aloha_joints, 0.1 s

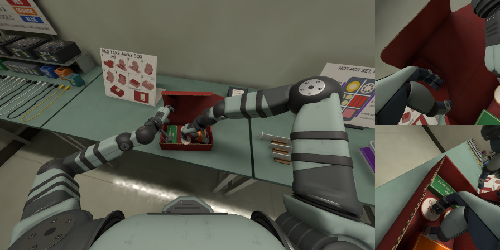R joints 114 17 45 104 19 -8 -77, 455 -14 860, -3 -12 -99, 25 96 -12, 36, tips 12 15 104, 20 64 105, 6 64 105, -8 34 56. L joints 49 50 114 126 2 56 -109, 536 91 947, 55 -18 -82, -78 25 -58, 35, tips 13 -16 104, 20 -65 105, 5 -62 105, -8 -34 56. Torso joints 710. Base. Head 0 54. Camera 125 1 1433, 59 0 -81, 0 -100 0
[0.856, 0.871, 1.994, 2.193, 0.042, 0.975, -1.908, 0.43, 0.013, -0.016, 0.104, 0.020, -0.065, 0.105, 0.005, -0.062, 0.105, -0.008, -0.034, 0.056, 1.992, 0.303, 0.792, 1.814, 0.338, -0.145, -1.341, 0.45, 0.012, 0.015, 0.104, 0.020, 0.064, 0.105, 0.006, 0.064, 0.105, -0.008, 0.034, 0.056, 0.710, 0.000, 0.000, 0.000, 0.001, 0.942]

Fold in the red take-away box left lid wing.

[0.889, 0.752, 1.902, 2.128, -0.203, 1.131, -2.075, 0.45, 0.013, -0.016, 0.104, 0.021, -0.066, 0.105, 0.006, -0.064, 0.105, -0.008, -0.034, 0.056, 1.982, 0.291, 0.785, 1.805, 0.347, -0.147, -1.340, 0.52, 0.013, 0.015, 0.104, 0.020, 0.073, 0.106, 0.006, 0.066, 0.106, -0.008, 0.034, 0.056, 0.709, 0.000, 0.000, 0.000, 0.001, 0.942]
